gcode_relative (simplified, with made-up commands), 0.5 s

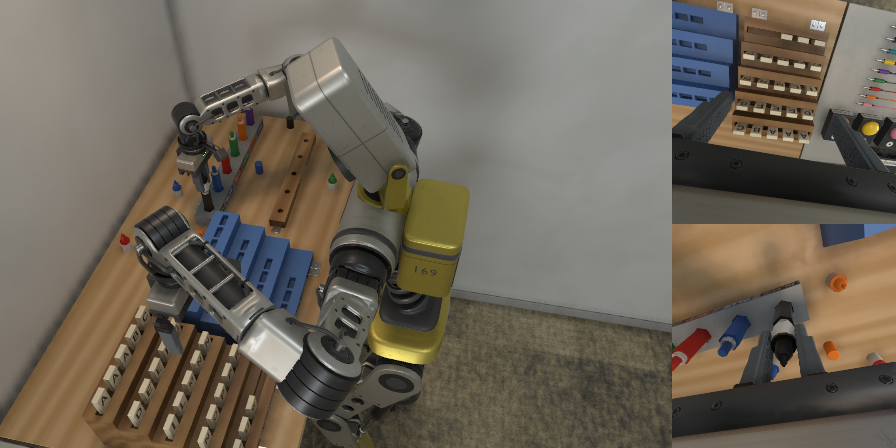R 540 -167 130, 0 0 -100, 3 100 0, 25. L 290 342 361, 0 0 -100, 0 100 0, 110. Base. Camera -73 776 1159, 17 -65 -74, -97 -26 0

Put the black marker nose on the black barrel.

T1 G91 G1 X-0.1 Y-0.5 Z-10.0 A0.0 B0.0 C-30.5 S1.0
